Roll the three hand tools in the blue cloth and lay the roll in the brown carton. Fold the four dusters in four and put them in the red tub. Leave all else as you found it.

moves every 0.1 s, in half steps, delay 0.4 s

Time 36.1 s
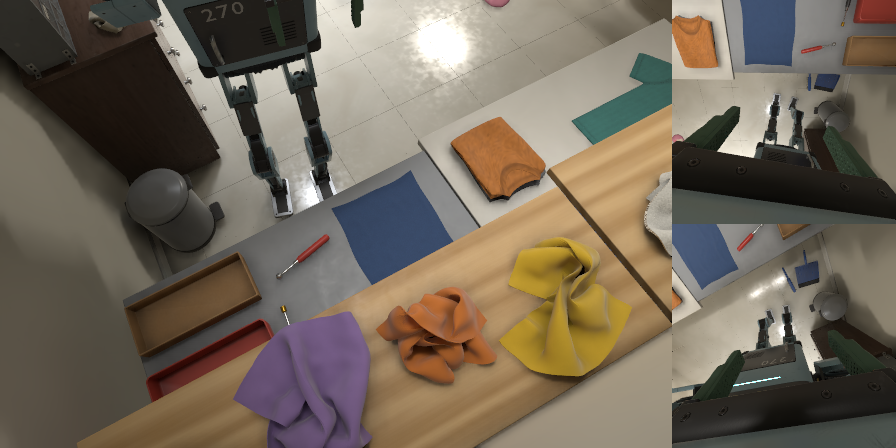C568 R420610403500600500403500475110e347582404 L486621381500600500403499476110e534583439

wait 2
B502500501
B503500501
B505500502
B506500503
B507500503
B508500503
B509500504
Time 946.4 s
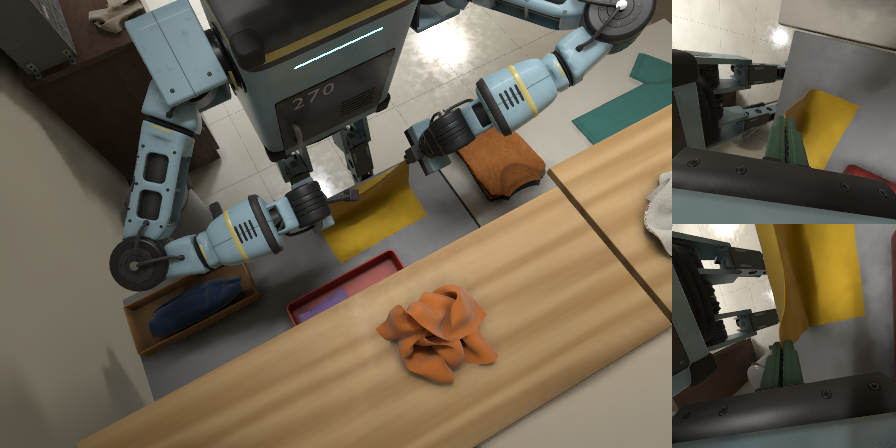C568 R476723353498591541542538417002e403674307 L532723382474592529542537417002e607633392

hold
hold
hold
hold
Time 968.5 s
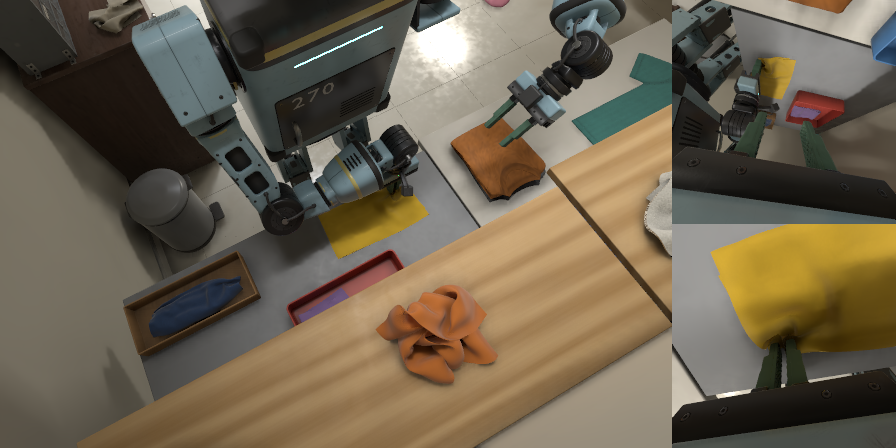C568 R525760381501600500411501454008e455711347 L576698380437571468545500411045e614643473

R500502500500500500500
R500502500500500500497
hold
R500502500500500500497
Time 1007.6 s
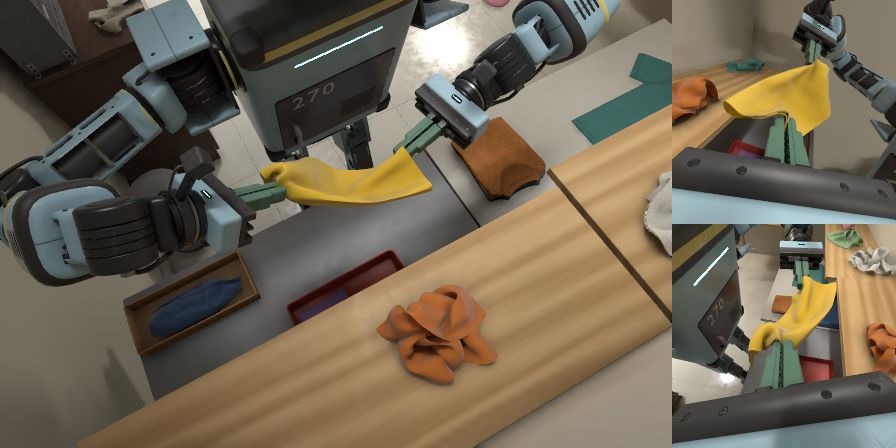C568 R472629317566556549569479431002e373635316 L515639334422517439438500579003e614614417

R499546502518502494500 L500508506516502477500e478464498
R499548502518502494500 L502508507516502477500e481474495
R502550501518504494500 L503508505516502477500e482476493
R500550503517504496500 L503506505516502477500e478474489
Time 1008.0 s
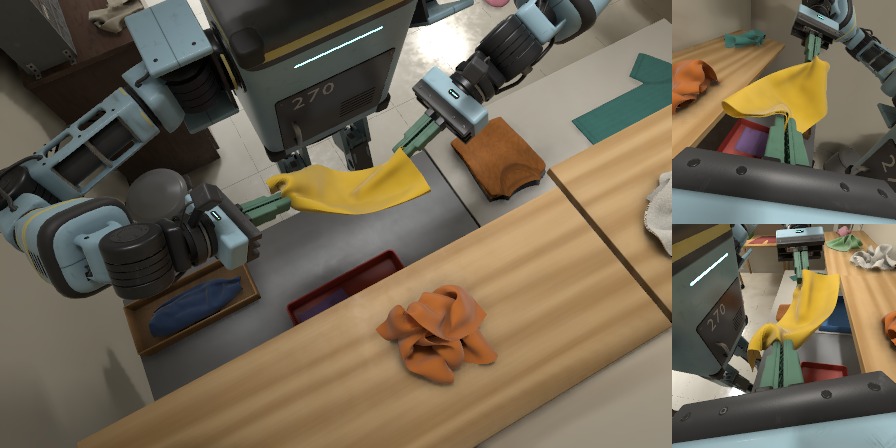C568 R472640317570545555566487426002e368639319 L515640335427540445440500580003e609601419

R499550502518502497500 L502508507516502477500e480482483
R500548500517502496500 L502508507515502479500
R500532500511502496500 L502506504510500488500
L500500500504500495500
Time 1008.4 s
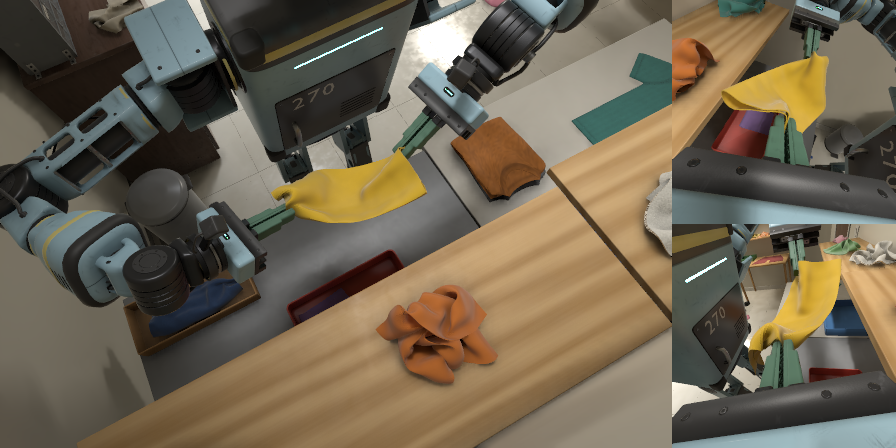C568 R472649318573535559565494424002e365642322 L515642336433557451441500581003e604594417

hold
hold
hold
L500500500
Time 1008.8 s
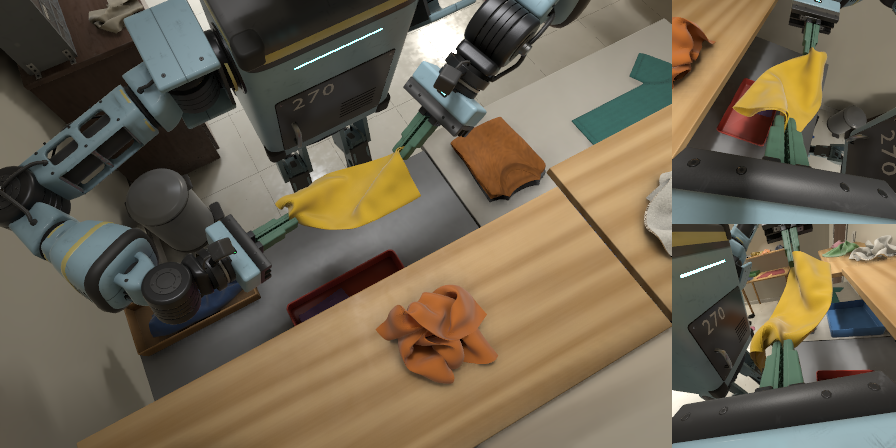C568 R472658318575526561563500423002e364645324 L516643338442570459442500582003e600590415

hold
hold
hold
hold
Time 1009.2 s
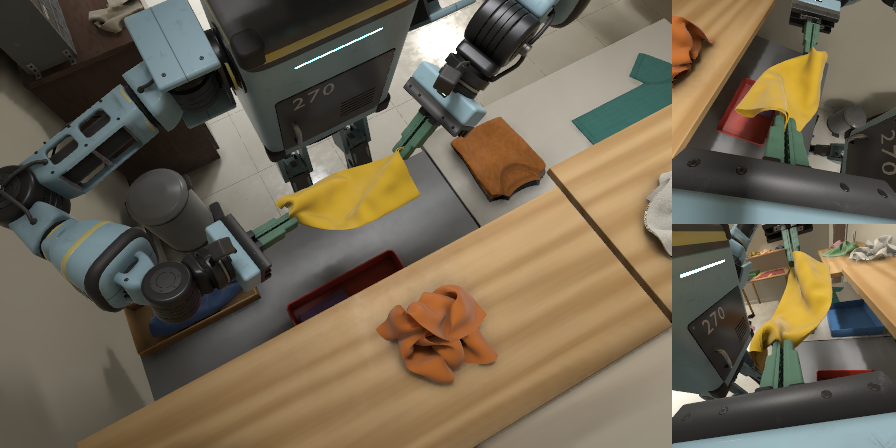C568 R472658318575526561563501422002e364645324 L516643338442571459442500582003e600590415

hold
R509514505 L497498500504502493500
R518528510 L494496500510506485500e485492477
R521536510 L494496498513508482500e489502467
R519536508 L495498496511508481500
R518536510 L496500499510508482500
R519530511 L493492502510508482500
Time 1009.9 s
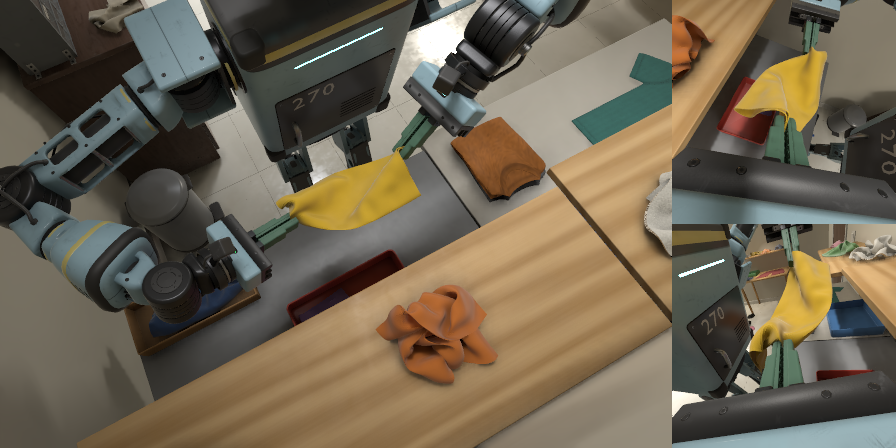C568 R473659319575526561563500422002e365645323 L516643338443572460443500582003e600590414

R519534511 L494494500511508483500
R521534510 L496496499511508483500
R521534510 L496496499511506481500e476496469
R518532510 L497494500510506482500
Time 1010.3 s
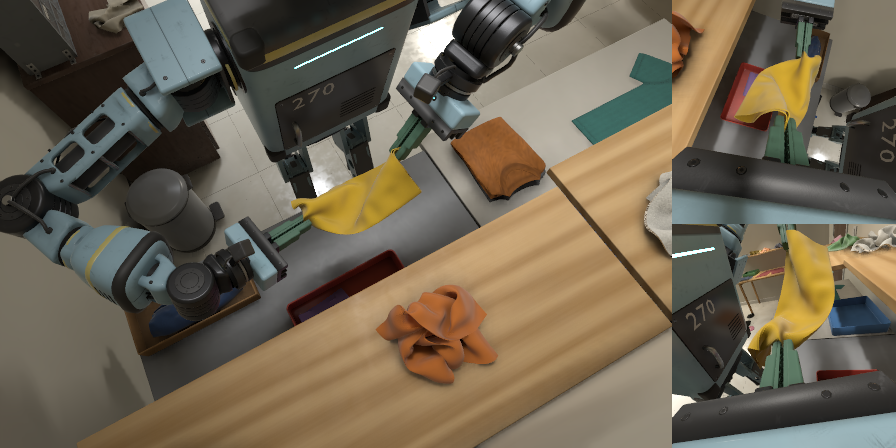C568 R478667321575526561563501422002e367648321 L514643337452583470448501585003e596588408

R510520506 L498498499506504490500
hold
hold
L502500501
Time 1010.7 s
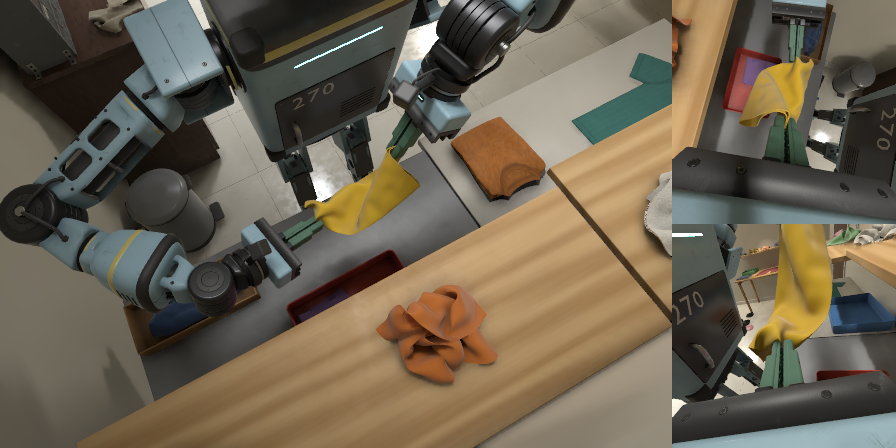C568 R482675323575526561563501423002e370651319 L513641338463591480453500588003e590586402

hold
hold
R500500500500500500528
hold
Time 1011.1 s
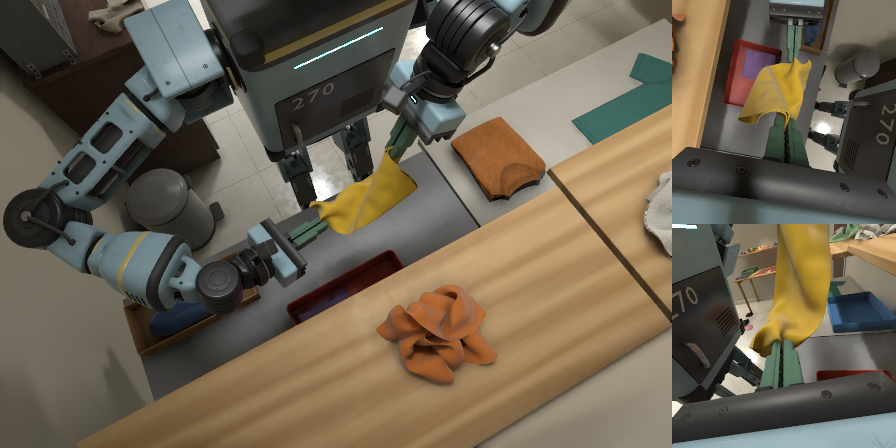C568 R483677324575526561563501422002e371653318 L513641338467593483454500589003e588586399

hold
hold
hold
hold
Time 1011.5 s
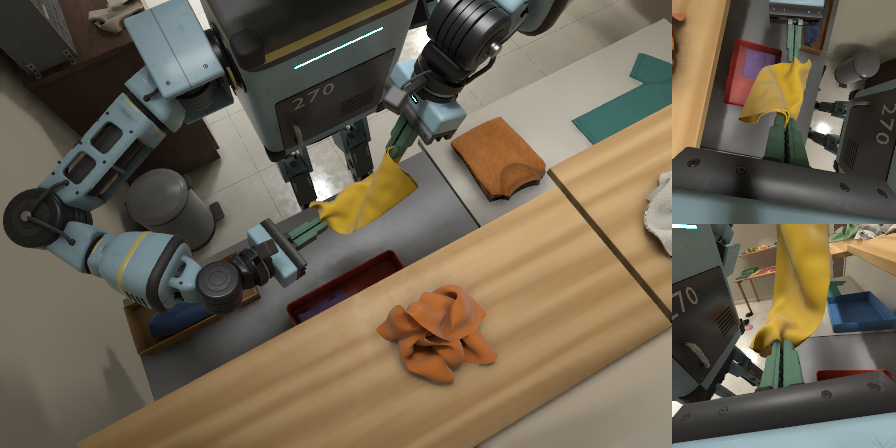C568 R483677324575526561563501422006e371653318 L513641338466593483454500589003e588586400

hold
hold
hold
hold
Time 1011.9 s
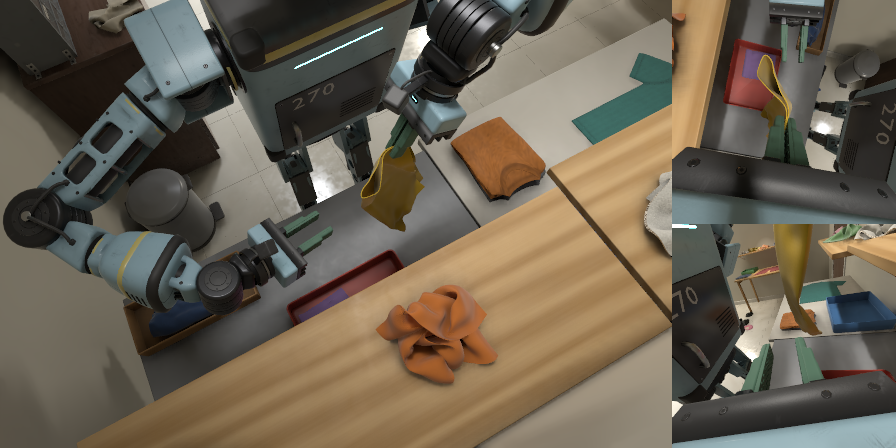C568 R484677324575526561563501422030e371653318 L513641338466593483454500589003e588586400

hold
hold
R488490493500500500525
R475480487
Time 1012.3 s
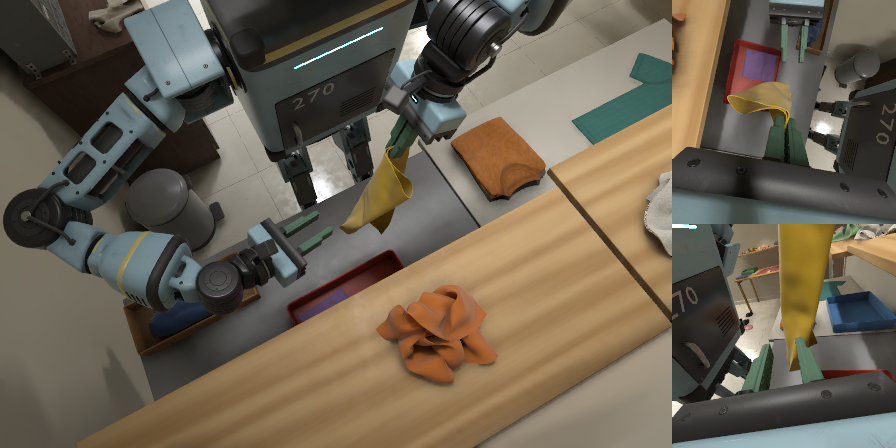C568 R484677324575526561563501422030e371653318 L513641338466593483454500589003e588586400

R469476484
R468476486
R470478486
R473480485 L500500500
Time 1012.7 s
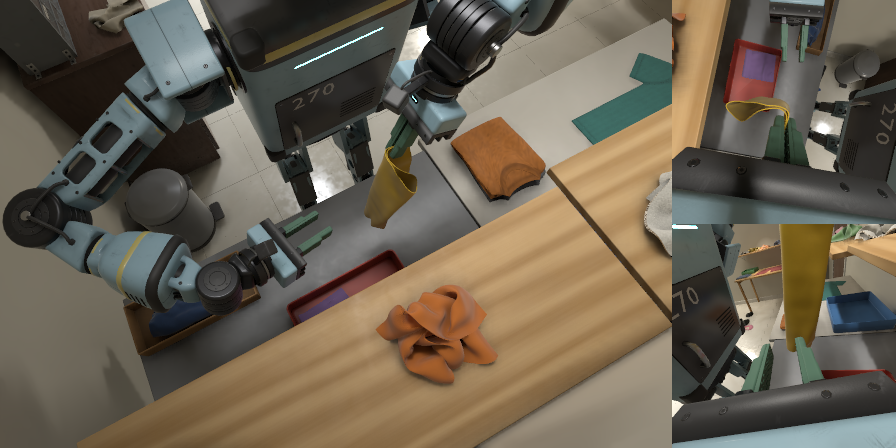C568 R483676323575526561563501422034e370652319 L513641338466593483454500589003e588586400

R484486491
R494496498
hold
hold
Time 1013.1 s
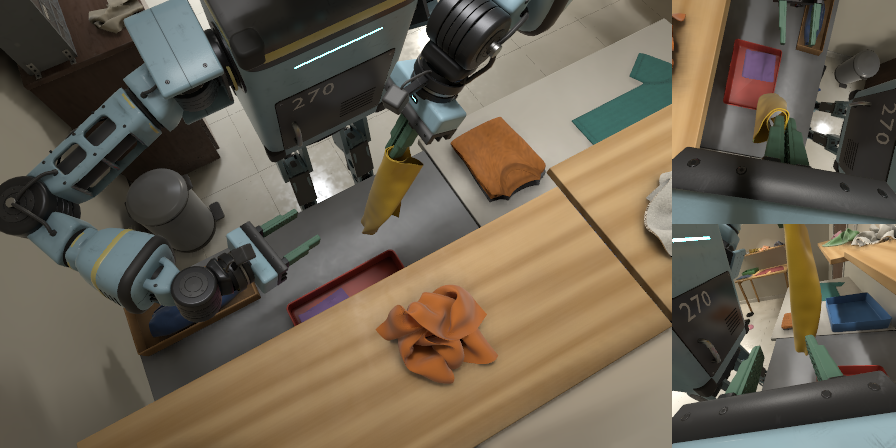C568 R476672320575526561563501422055e366649322 L513641338466593483454500589003e588586400

hold
hold
hold
hold
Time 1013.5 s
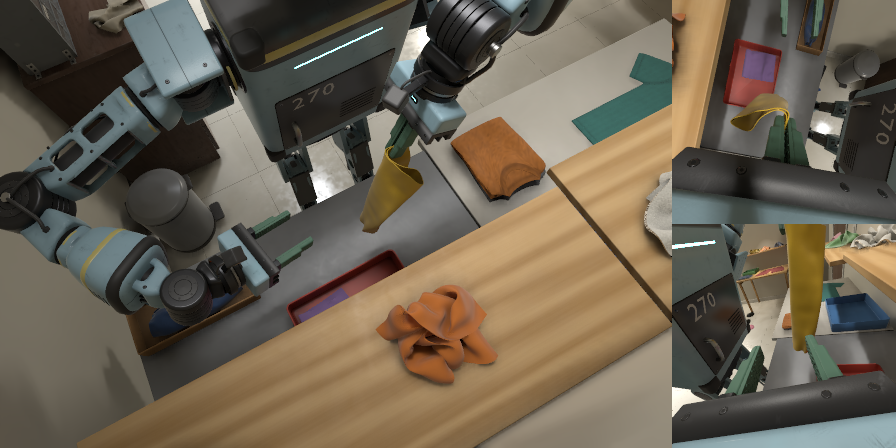C568 R473670319575526561563500422055e365648323 L513641338466593483454500589003e588586400

hold
hold
hold
hold
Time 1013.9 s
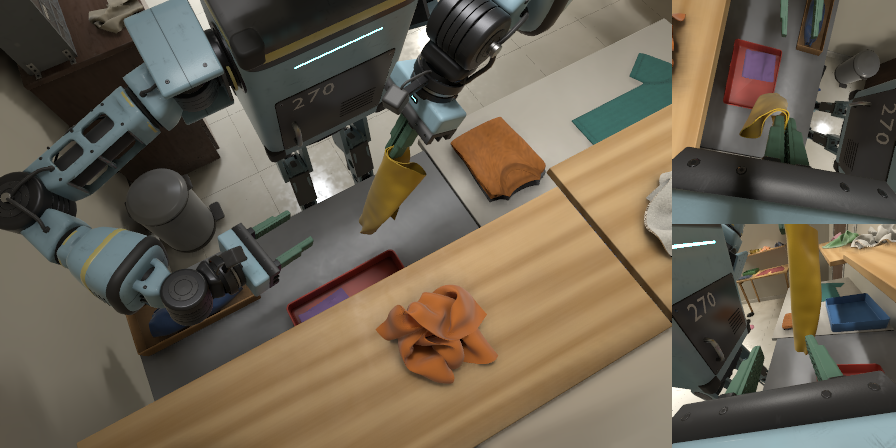C568 R473670319575526561563501422055e365648323 L513641338466593483454500589003e588586400

hold
hold
hold
hold
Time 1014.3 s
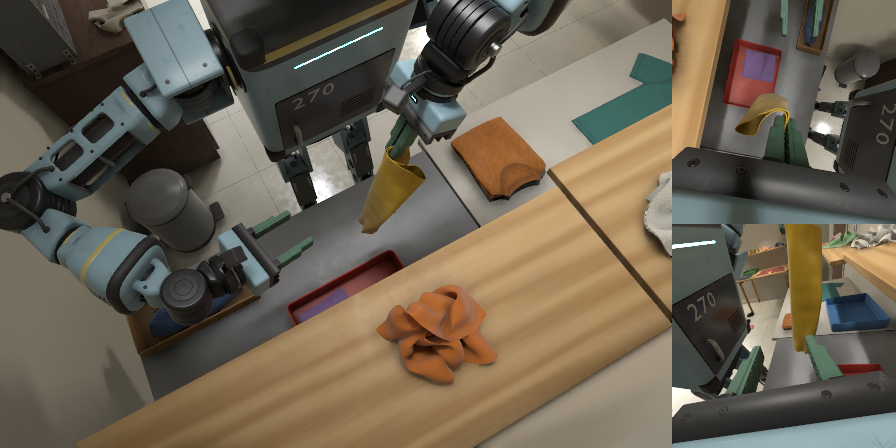C568 R473670319575526561563501422055e365648323 L513641338466593483454500589003e588586400

hold
hold
hold
hold
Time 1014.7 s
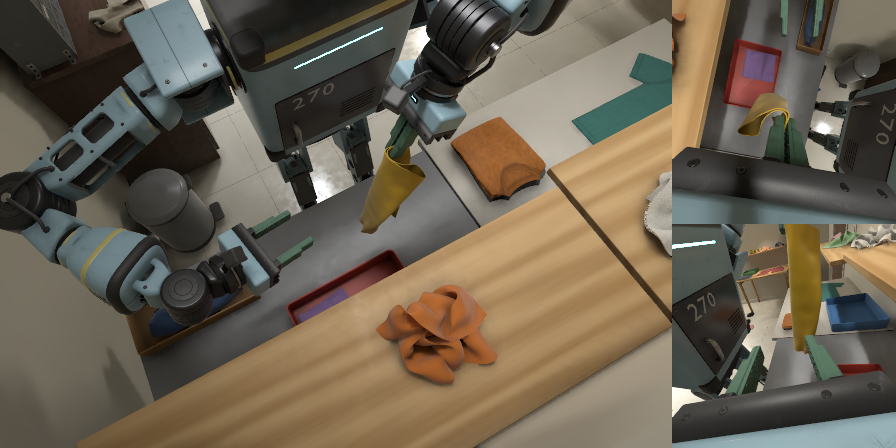C568 R473670319575526561563501422055e365648323 L513641338466593483454500589003e588586400

hold
hold
hold
hold
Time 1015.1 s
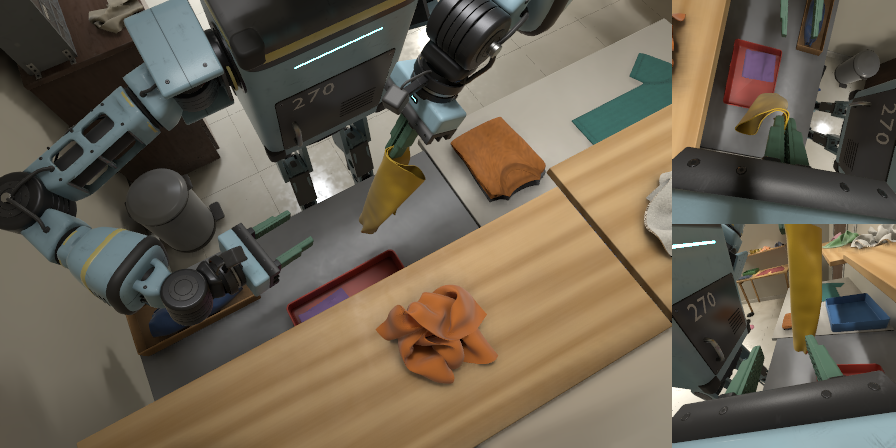C568 R473670319575526561563501422055e365648323 L513641338466593483454500589003e588586400

hold
hold
hold
R503492503 L503500503502504491500
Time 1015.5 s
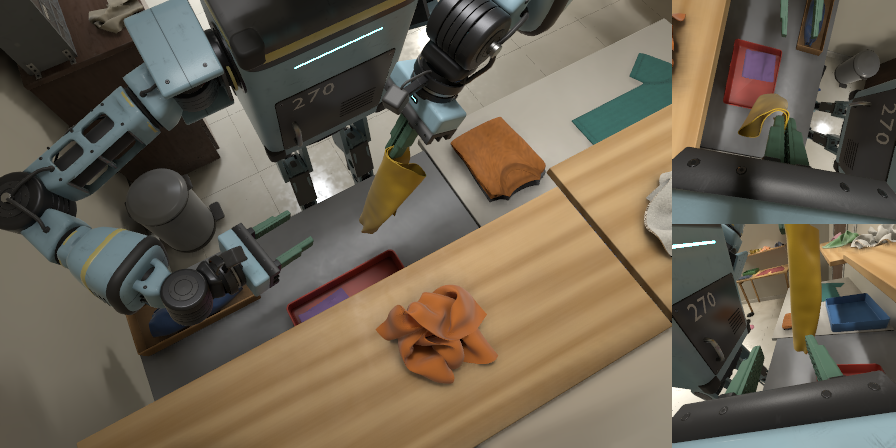C568 R473670319575526561563501422055e365648323 L513641338466593483454500589003e588586400

R506486505 L508500506506506484500
R508484506 L508498506507506482500
R508484506 L509498505508506481500
R508484506 L510498506507508480500
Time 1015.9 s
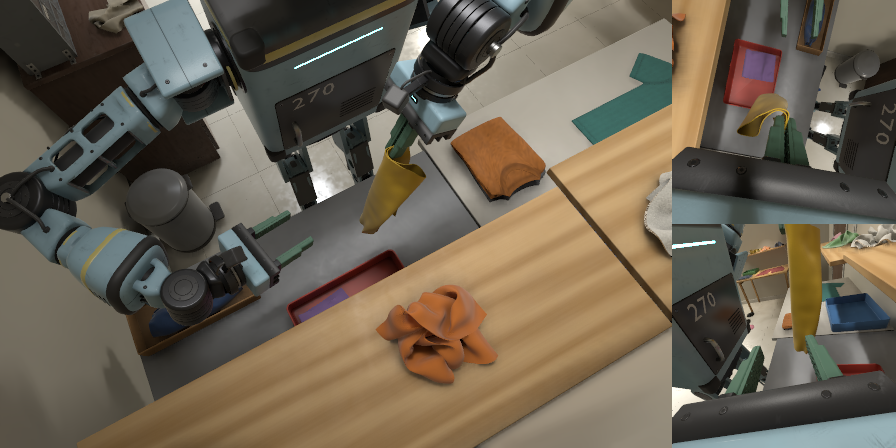C568 R474670319575526561563501422055e365648323 L513641338467593483455500589003e588586400

R508484506e503490497 L510498506505508481500
R509484508 L509498508505506481500e486502483
R510484506 L510498506507506480500
R509486505 L510500506508506481500
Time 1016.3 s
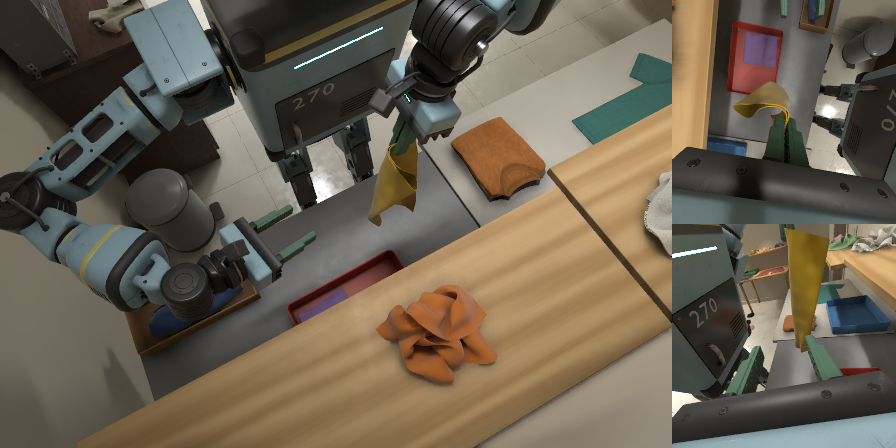C568 R475666320575526561563501423055e365648323 L515641339480597490459501591003e583583397

R506482505 L509496505507506482500
R506484508 L508498506505506481500
R509484508 L509498508507508480500
R509484505 L510498506508508481500
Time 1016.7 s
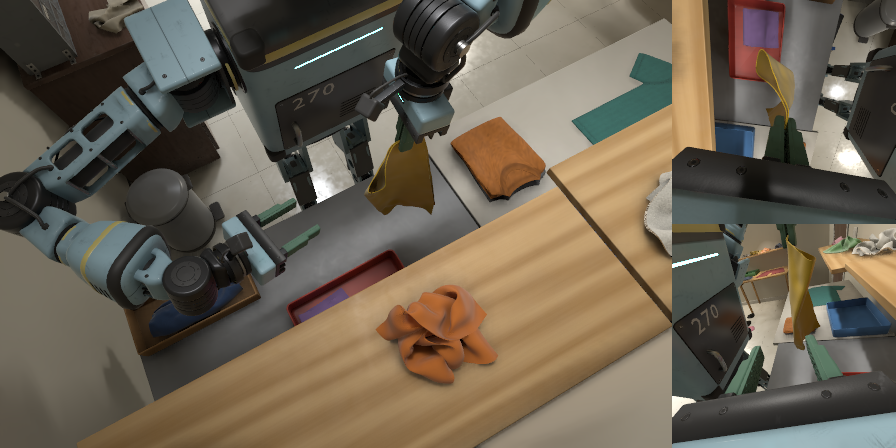C568 R477663322575526561563501423055e366647322 L517641341494600495464502593003e579583394

R509484505 L510498503507506482500
R508484506 L509498505505506481500e474488497
R508484506 L509496508505506481500e469486497
R508484506 L510494506507506480500
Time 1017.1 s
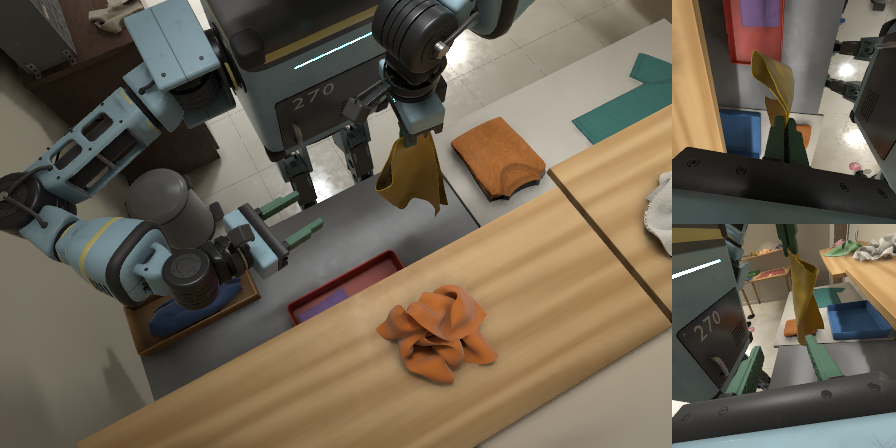C568 R479659323575526561563501423055e367646321 L519640342509600500470502595003e574581392

R509486508 L509498505508508481500
R508484506 L509496505505508481500
R508486506 L509496505505506481500
R505490504
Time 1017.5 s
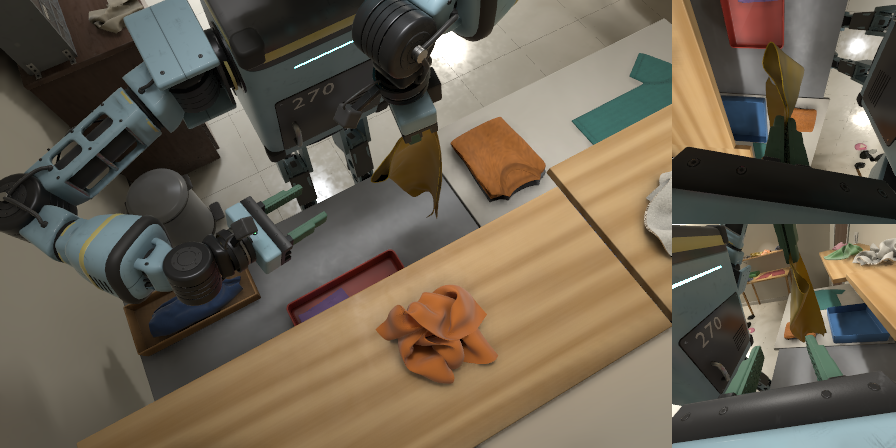C568 R481655324575526561563501423055e368646320 L521639343523597504474502597003e568578391

L502498501
hold
hold
hold
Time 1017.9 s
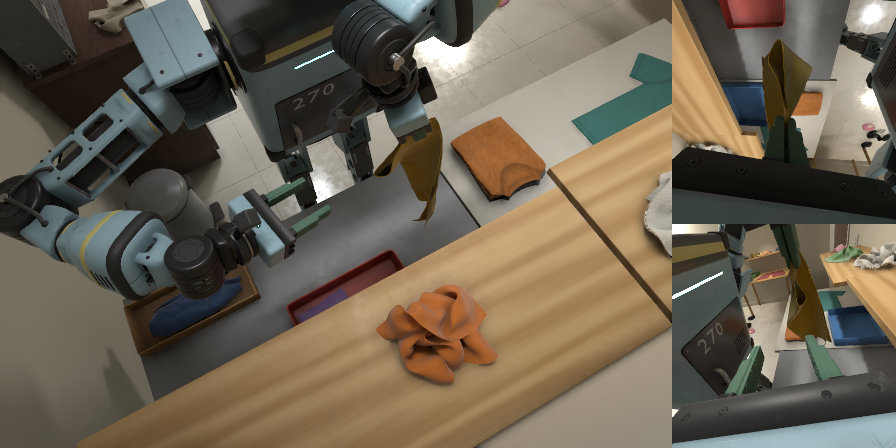C568 R482652326575526561563501423055e369645319 L523639344536593508479500598003e563577389

hold
hold
hold
hold
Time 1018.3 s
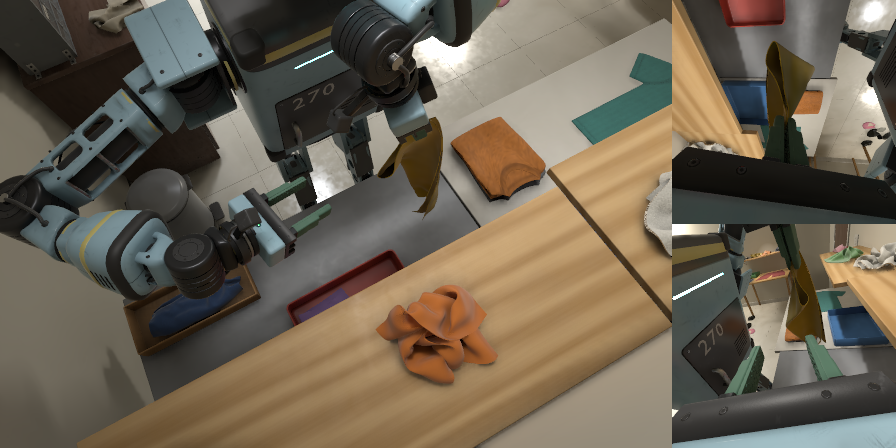C568 R482652326575526561563501423055e369645319 L523638344536593508479500598003e562577389

hold
hold
hold
hold
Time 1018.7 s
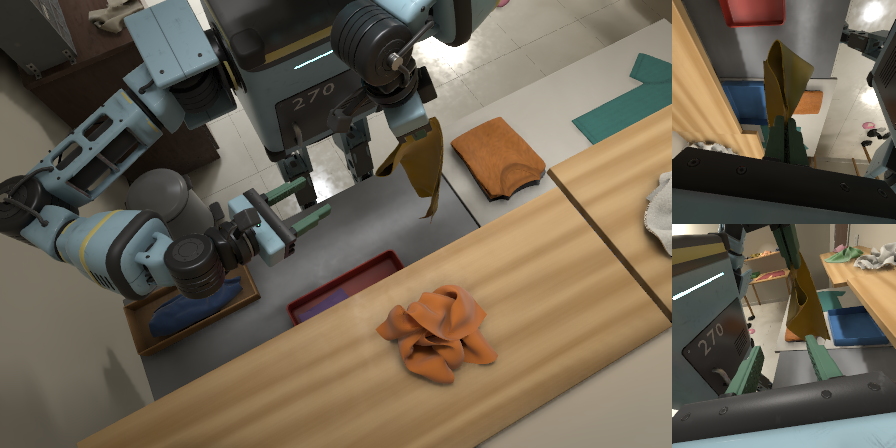C568 R482652326575526561563501423055e369645319 L523638344536593508479500598003e562577389

hold
hold
hold
hold
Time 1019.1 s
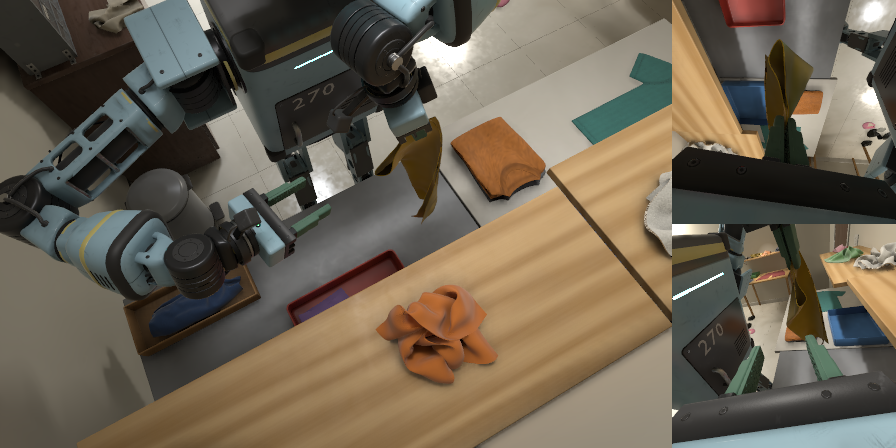C568 R482652326575526561563501423055e369645319 L523638344536593508479500598003e562577389

hold
hold
hold
hold
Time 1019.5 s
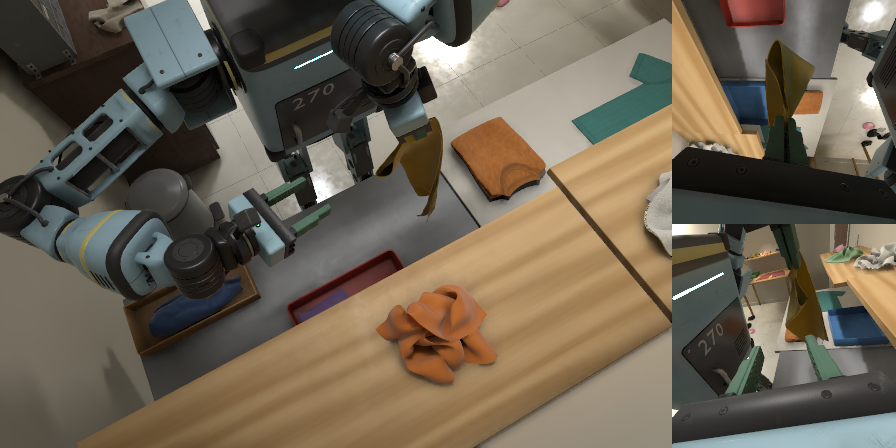C568 R482652326575526561563501423055e369645319 L523638344536593508479500598003e562577389

hold
hold
hold
hold
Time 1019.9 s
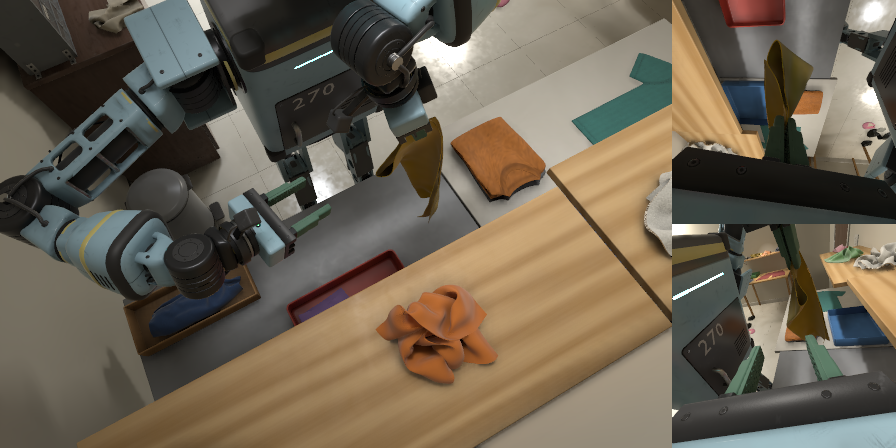C568 R482652326575526561563501423055e369645319 L523638344536593508479500598003e562577389

hold
hold
hold
hold
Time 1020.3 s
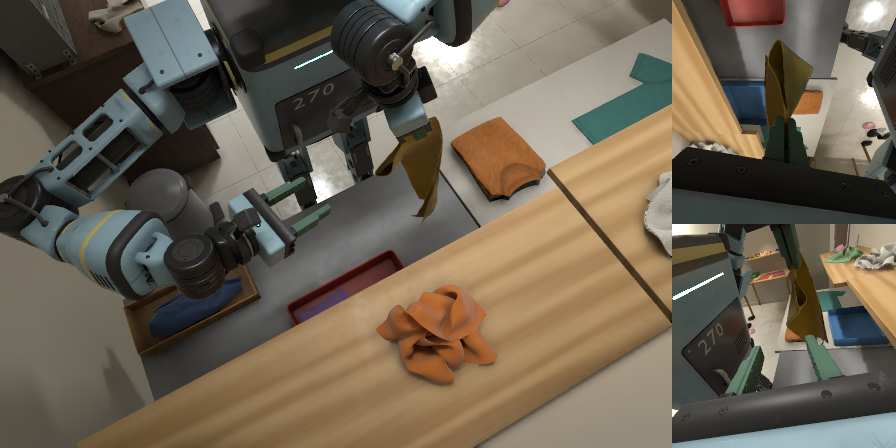C568 R482652326575526561563501423055e369645319 L523638344536593508479500598003e562577389

hold
hold
hold
hold
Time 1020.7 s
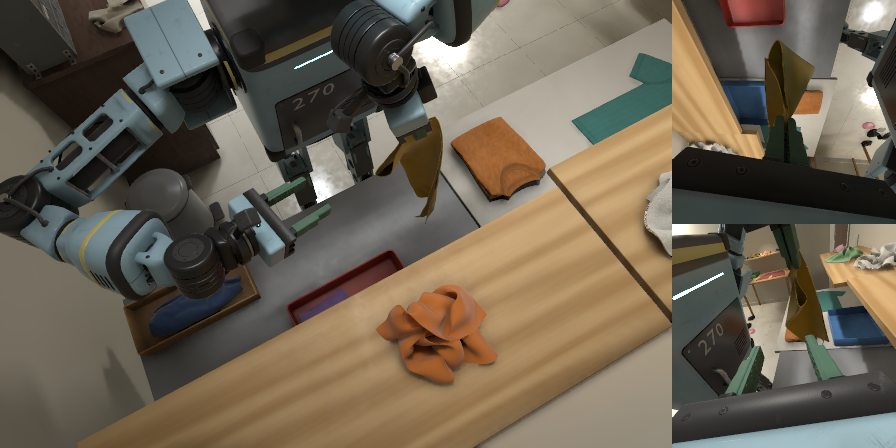C568 R482652326575526561563501423055e369645319 L523638344536593508479500598003e562577389

hold
hold
hold
hold
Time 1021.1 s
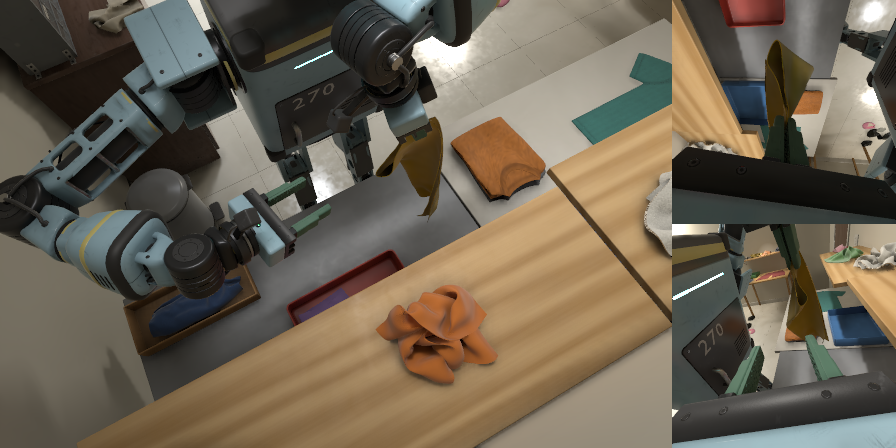C568 R482652326575526561563501423055e369645319 L523638344536593508479500598003e562577389

hold
hold
hold
hold
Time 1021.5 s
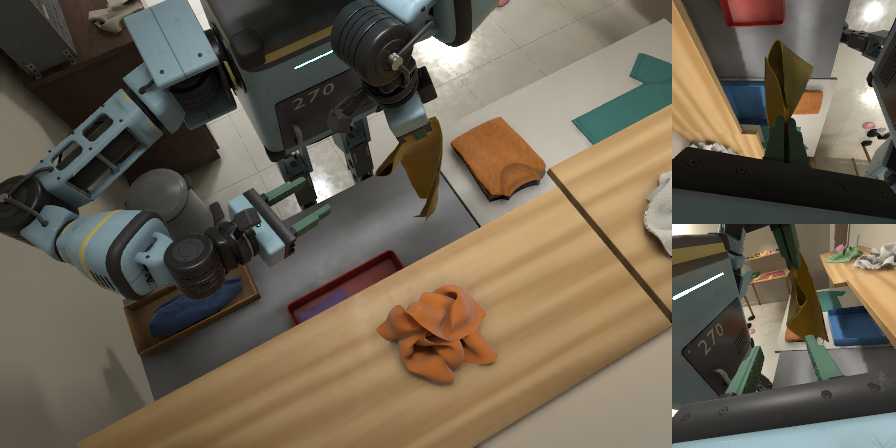C568 R482652326575526561563501423055e369645319 L523638344536593508479500598003e562577389

R522498502499498502500
R540496505497498503500
R549496504496498505500
R549498504496498505500e543494468
R547498506496498505500
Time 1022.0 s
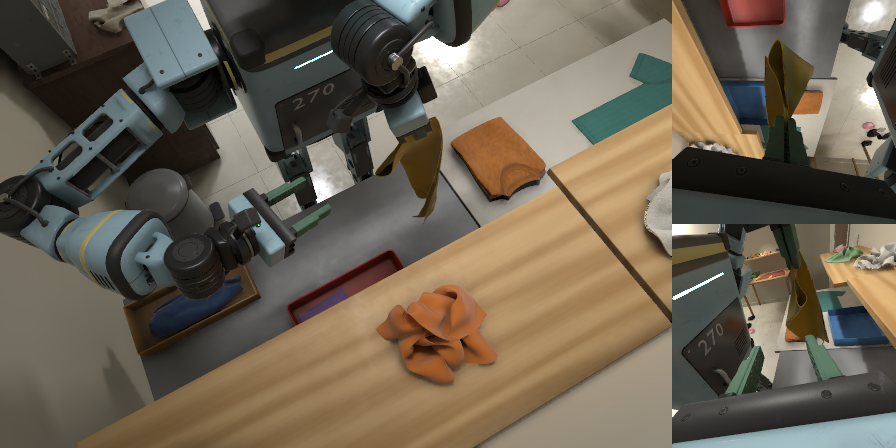C568 R483652326575526561563501423055e369645319 L523638344536593508479500598003e562577389

R547496506496498505500
R547498506496498505500
R543496505
R527498502499500502500 L500500500
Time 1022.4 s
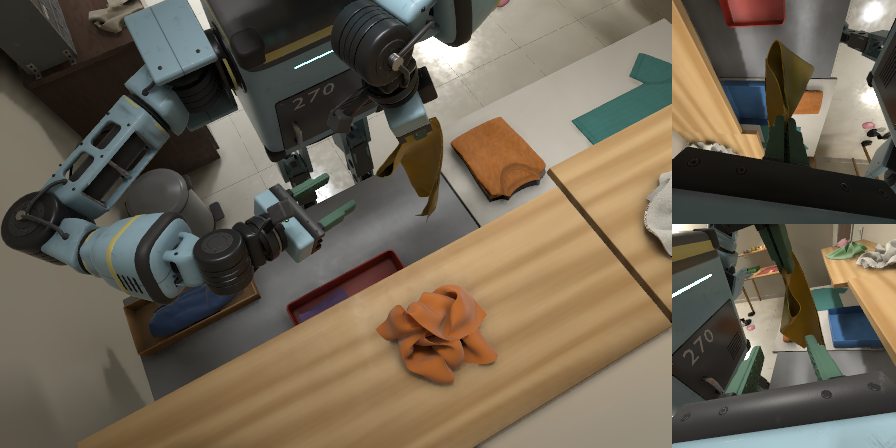C568 R493651327572530562565501424055e378645312 L523638344536593508479500598003e562577389

hold
hold
hold
hold
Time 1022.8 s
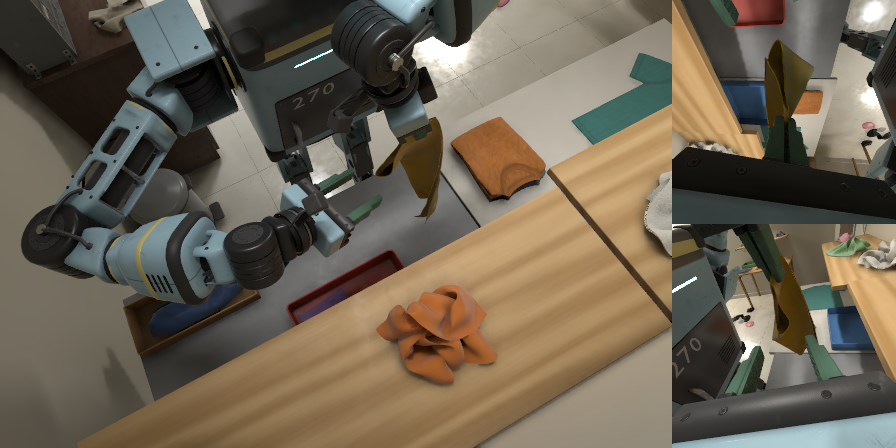C568 R503651328570534562566501425055e388645306 L524638344536593508479500598003e562577389

hold
hold
hold
hold
hold
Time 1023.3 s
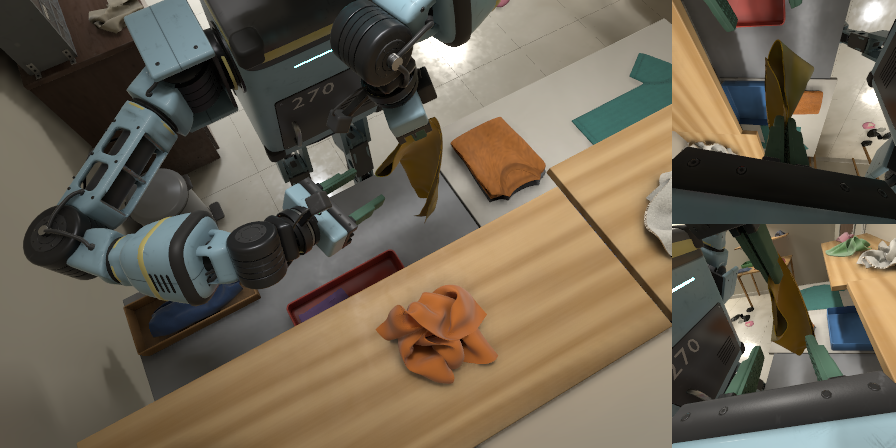C568 R503651328570534562566501425055e389645305 L523639344536593508479500598003e562577389

R509504511500498500500
R519508518500496500500
R522510521500496500500
R522508521500496500500e522496490
